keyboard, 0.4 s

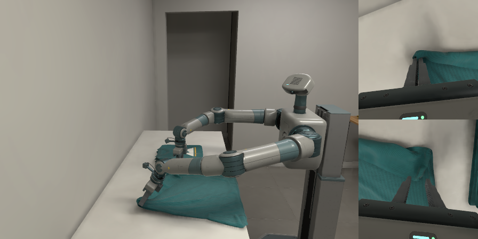R -5 758 1514, -2 100 1, 34 0 94, 41. L -202 772 1179, -47 87 16, 31 0 95, 4. Base. Camera 819, 0 27 96, 100 1 0

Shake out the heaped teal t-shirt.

R> d1 f30 w1 e1 l1 L> x4
